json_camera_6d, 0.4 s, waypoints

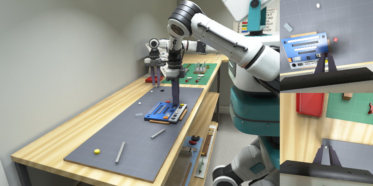R 108 -63 1384, 8 95 30, 91 6 -42, 23. L 176 41 1025, 8 95 30, 42 -31 85, 11. Base. Camera 408, -8 -95 -31
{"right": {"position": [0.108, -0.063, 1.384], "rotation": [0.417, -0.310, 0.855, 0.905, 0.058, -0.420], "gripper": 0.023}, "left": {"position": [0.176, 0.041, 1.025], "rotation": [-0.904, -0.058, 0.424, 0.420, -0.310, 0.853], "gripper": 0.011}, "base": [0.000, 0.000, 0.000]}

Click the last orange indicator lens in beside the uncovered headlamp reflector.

{"right": {"position": [0.108, -0.053, 1.386], "rotation": [0.416, -0.310, 0.855, 0.906, 0.058, -0.420], "gripper": 0.023}, "left": {"position": [0.176, 0.044, 1.026], "rotation": [-0.904, -0.059, 0.424, 0.421, -0.310, 0.852], "gripper": 0.000}, "base": [0.000, 0.000, 0.000]}
